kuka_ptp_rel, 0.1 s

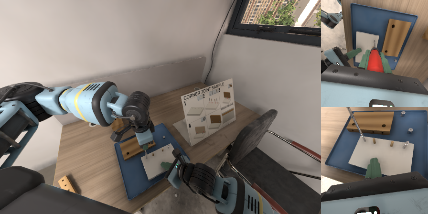R joints 56 27 -68 117 -148 55 8, 392 52 37, 30 67 -68, 92 -40 2, 0. L joints 114 40 -92 122 -94 88 -149, 407 143 169, 2 1 -100, 79 62 2, 27. Torso joints 416. Base. Camera 189 19 581, 74 18 -65, 23 -97 0

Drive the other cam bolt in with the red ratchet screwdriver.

L: PTP_REL {A1 0.07, A2 -0.13, A3 0.01, A4 -0.12, A5 0.13, A6 0.17, A7 -1.46}
L: GRIP(0.2)
